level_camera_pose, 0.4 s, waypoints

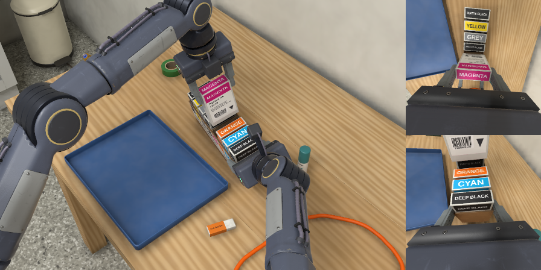R 67 853 724, -25 58 78, 87 -23 45, 76. L -4 708 789, 20 98 10, 87 -22 44, 69. Camera 934, -3 73 68, 100 4 0
R517713431475558578587477545076 L499677447520598510587478544069

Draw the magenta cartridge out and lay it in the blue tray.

R517714431473559576587481545067 L493677445525597503584477549060
